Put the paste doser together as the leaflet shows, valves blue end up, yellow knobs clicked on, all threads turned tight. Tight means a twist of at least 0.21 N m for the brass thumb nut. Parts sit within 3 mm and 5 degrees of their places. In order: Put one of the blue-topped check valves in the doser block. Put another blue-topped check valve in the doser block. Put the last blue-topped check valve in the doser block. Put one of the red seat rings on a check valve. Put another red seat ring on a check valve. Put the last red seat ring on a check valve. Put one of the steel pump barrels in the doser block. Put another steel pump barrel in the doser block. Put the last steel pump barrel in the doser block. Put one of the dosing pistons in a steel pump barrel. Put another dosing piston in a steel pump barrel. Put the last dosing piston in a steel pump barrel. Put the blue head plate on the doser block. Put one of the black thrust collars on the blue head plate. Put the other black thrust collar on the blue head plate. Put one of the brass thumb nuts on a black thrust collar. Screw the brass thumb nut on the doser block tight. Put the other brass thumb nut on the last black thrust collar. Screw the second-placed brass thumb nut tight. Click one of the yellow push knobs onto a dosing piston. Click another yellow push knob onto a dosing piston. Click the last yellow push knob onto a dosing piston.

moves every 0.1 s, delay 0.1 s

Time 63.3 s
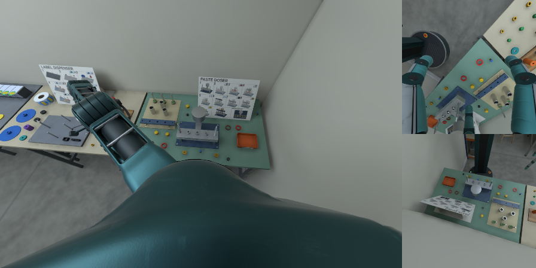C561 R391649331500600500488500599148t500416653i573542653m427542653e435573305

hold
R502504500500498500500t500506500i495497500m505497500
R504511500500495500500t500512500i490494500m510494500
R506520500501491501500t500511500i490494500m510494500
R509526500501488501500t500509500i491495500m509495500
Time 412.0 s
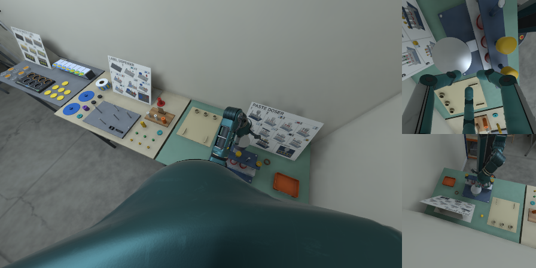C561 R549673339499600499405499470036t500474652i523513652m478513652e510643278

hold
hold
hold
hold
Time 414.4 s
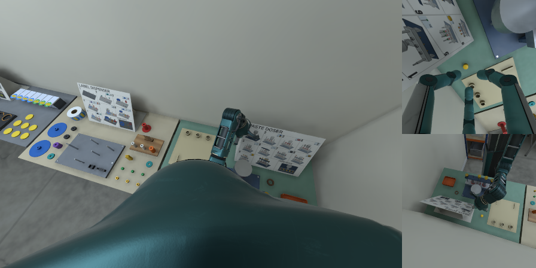C560 R549674341500600500404500471036t500474652i523513652m478513652e509643281

hold
hold
hold
hold
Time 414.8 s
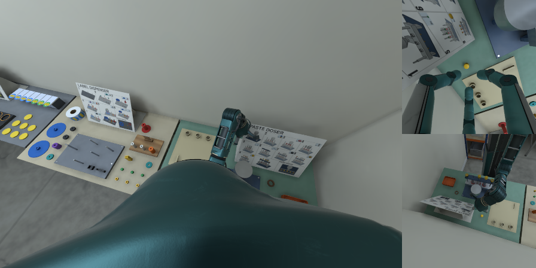C561 R549675340500600499404500471036t500474652i523513652m478513652e510643277

hold
R493506506500503500500
R487513512500505500500
R487525515500505500500
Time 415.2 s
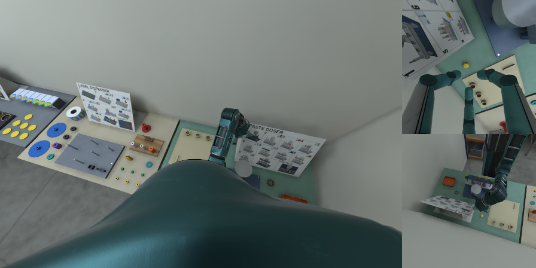C561 R547676342500600500403500474036t500474652i523513652m478513652e509643279

R490537515500505500500
R492543513500505500500
R495544511501504500500
R497545510501503500500
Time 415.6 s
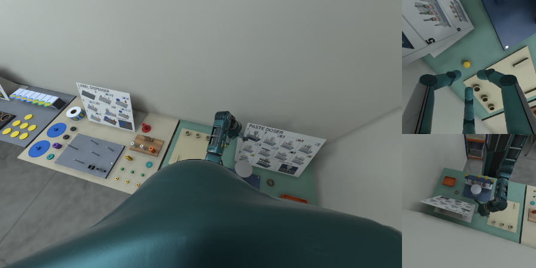C561 R543693348500600499402500481036t500474652i523513652m477513652e508642282

R498544509501503500500
R498541508501503500500
R498536506501503500500
R498527503
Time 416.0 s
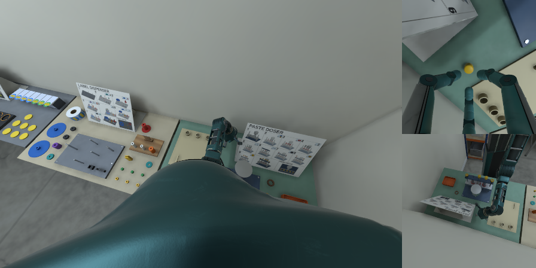C561 R542712351500600500401500486036t500474652i523513652m477513652e508640286

R499518502500502499500
R500509501
hold
R500500499
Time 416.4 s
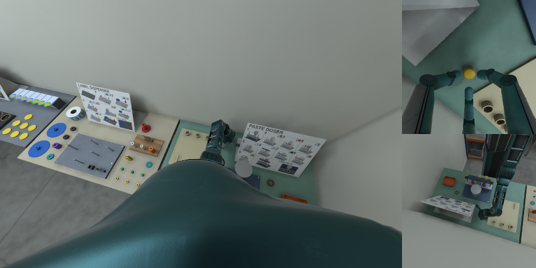C561 R542719352500600500401500488036t500474652i523513652m478513652e509637291

hold
hold
hold
R500509499
R500517499
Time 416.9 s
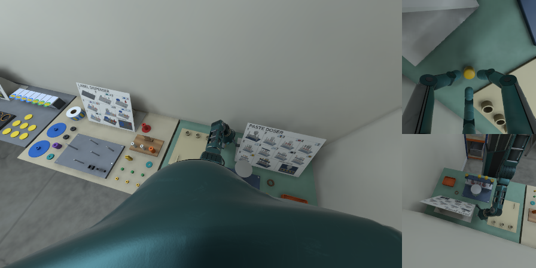C561 R542719352500600500401500488036t500474652i523513652m478513652e509637291

R500518500
R500514500
R500508500
R500502500
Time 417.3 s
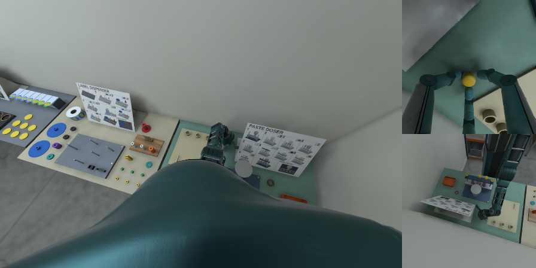C561 R542726352500600500401500488036t500474652i523513652m478513652e510634295

hold
hold
hold
Rt500502500i498499500m502499500
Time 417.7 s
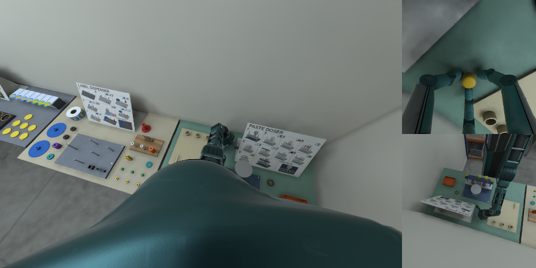C561 R542726352500600500401500488036t500474652i523513652m478513652e510633296

Rt500505500i496498500m504497500
hold
Rt500505500i496498500m505497500
Rt500505500i496498500m505497500
Rt500501500i496498500m501500500
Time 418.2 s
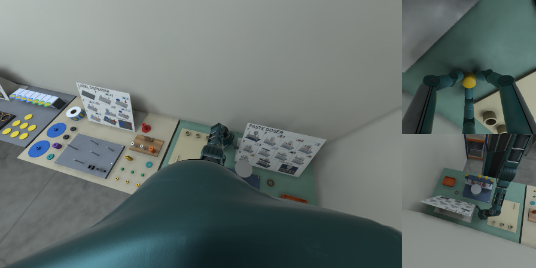C561 R542726352500600500401500488027t500479652i519511652m481511653e510633296

Rt500501500i499499500m502499499
Rt500511495i487493493m515492492
Rt500519490i478487486m524486485
Rt500520490i477487486m524486485
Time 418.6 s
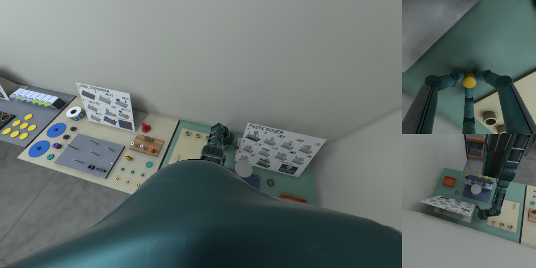C561 R542726352500600500401500488023t500480652i517510652m483510652e510633296

R500499500
R500493500t500518491
R500486499500501501500
R500477494500502500500
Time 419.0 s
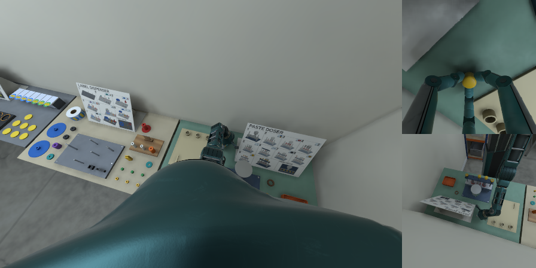C561 R542724352500600500401500489021t500481652i517510652m484509652e510634295

R499470488500503500500
R498463480t500520490i477486485m524486485
R499459473500501500500t500522488i474485482m527484482
R501459469t500524486i471483480m529483479
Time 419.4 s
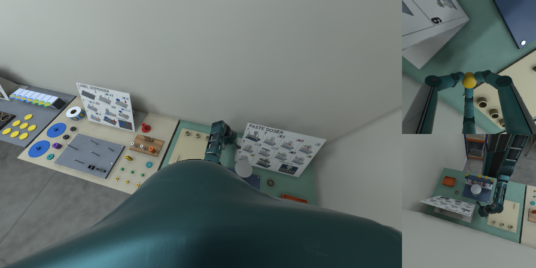C561 R541710345500600500400500492021t500481652i517510652m484509652e507641283

R503460467t500526485i470482478m530482478
R504462466
R506463465499499500500
R509465464
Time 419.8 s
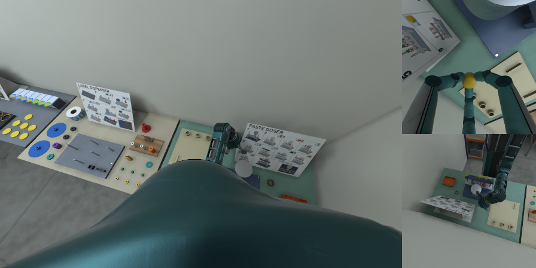C561 R542692331500600501400500492021t500481652i517510651m484509652e504647269

R510467462
R512469460
R514471460499499500500
R515474459
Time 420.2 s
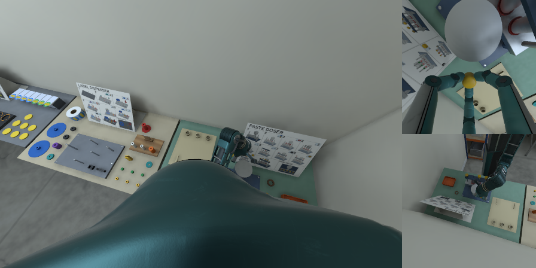C561 R547678314500600501400500491021t500481652i517510651m484509652e503649259

R517477457
R518481456499501500500
R518484456
R519487455
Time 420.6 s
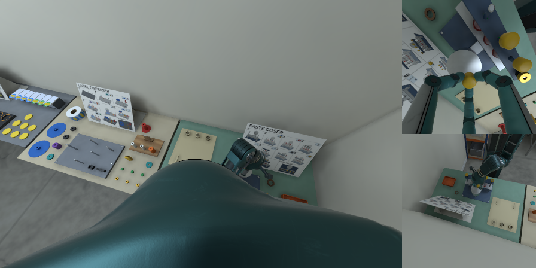C561 R553669297500600501400500491021t500481652i517510651m484509652e502650253

R518490454499501500500
R516494457t500523487i473484481m527484481
R513496462499501500500t500524486i472483480m529483480
R509498471t500523487i473483481m527484481
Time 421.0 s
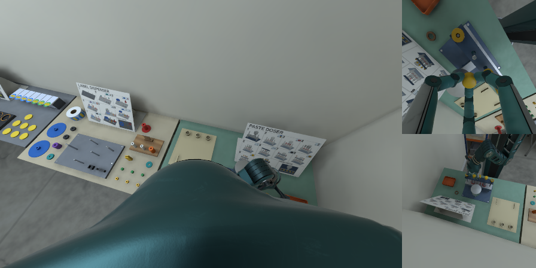C561 R561664275500600500400500492021t500481652i517510651m484509652e501650249

R506500480t500518491i479487487m521487487
R503500490i479487487
Ri479487487m522487487
Ri479486487
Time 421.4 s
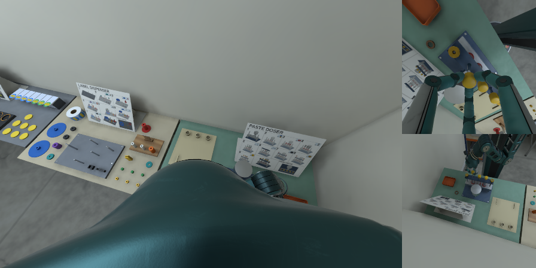C561 R564664268500600500400500492021t500481652i517510652m484509652e500650248

Ri479486487
R500500500500501500500
hold
hold
